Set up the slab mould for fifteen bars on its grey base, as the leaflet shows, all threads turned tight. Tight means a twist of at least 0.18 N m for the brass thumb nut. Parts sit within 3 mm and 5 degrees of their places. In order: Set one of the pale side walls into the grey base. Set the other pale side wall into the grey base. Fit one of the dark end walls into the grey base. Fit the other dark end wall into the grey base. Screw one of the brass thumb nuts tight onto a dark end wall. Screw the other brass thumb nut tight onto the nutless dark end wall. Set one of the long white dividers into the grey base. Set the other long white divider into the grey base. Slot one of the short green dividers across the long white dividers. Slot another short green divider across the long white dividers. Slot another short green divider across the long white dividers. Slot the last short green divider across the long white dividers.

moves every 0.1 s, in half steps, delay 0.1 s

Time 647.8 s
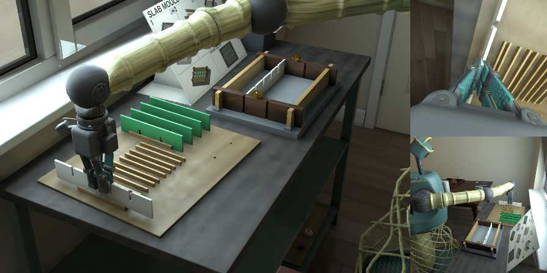C531 R439673490500600500554500584004e531604567

R507400504500502500500
R527410527500510500500
R552434550500520500500
R570460575498528499500
R584484586500534497500
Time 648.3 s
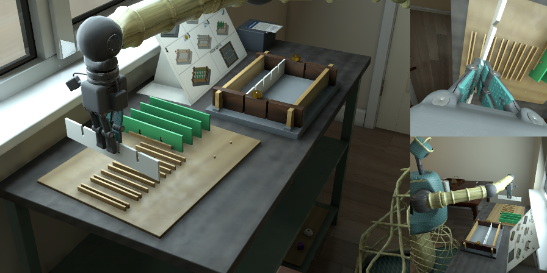C531 R447651498498600501563501578004e529591583

R593500592500536494500e513498649
R594502593500538494500e519504639
R593500594500538497500
R591500593500536497500
R593502592500536497500
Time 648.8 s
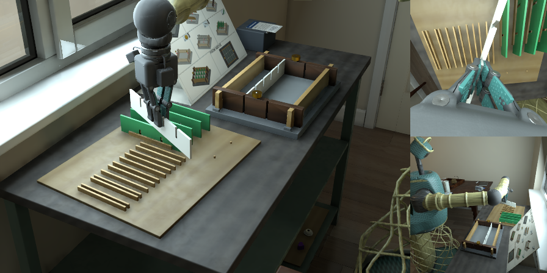C531 R472650523498600500585502552004e533588623

R593502592501538496500
R593502594501538496500e550500613
R593502594500538497500e556502610
R593502592500538497500e561500606
R593502592500536497500e565498599
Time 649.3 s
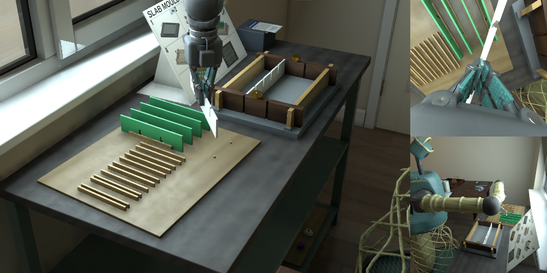C531 R497650548498600500598502519004e546587655

R593500592501536498500e572500600
R593500592501534498500e577500597
R593500592501532496500e581506592
R593502592501532496500
R593502592500532497500
